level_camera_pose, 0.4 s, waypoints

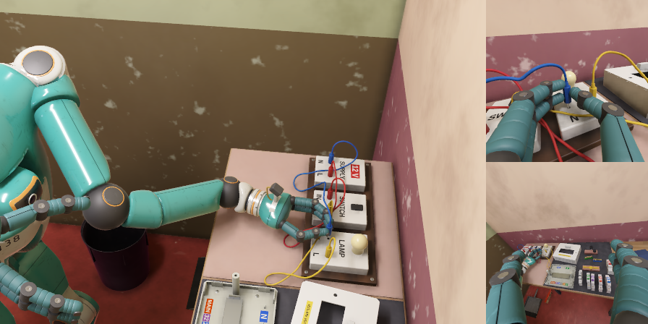R -210 545 422, 93 34 15, 9 18 -98, 126, tips 0 -75 146, 12 74 147, -12 74 147. L 176 926 790, 91 2 -42, -42 15 -89, 6, tips 0 12 144, 12 -11 146, -12 -11 146. Base. Camera 998, 0 68 73, 100 0 0
R448636355593534515509518402126t500500500i500500500m500500500 L544732448591502458458515411006t500500500i500500500m500500500 B500500500

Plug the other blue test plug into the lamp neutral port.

L545733448591502458458515411000t500492497i500507497m500506497
